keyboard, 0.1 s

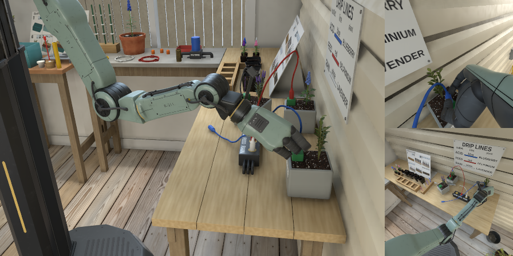R 250 450 817, 68 67 29, 39 1 -92, 3, tips 22 40 129, 24 70 130, 8 54 76, -14 52 67. Base. Camera 1385, -2 43 90, 100 5 0

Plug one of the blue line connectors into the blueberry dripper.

> f2 e2 x3
